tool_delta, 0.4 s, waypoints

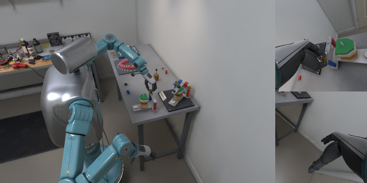R -10 851 457, -9 100 -2, 96 9 28, 96, tips 15 -12 123, 21 106 124, 4 106 125. L 65 846 1012, 0 100 0, -83 0 56, 13, tips 16 -33 124, 24 -61 125, 6 -60 125. Base. Camera 963, -2 65 76, 100 4 0

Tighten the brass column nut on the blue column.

R500500500499500500500 L500499500500500571487t500490497i499505499m500506497 B500500500
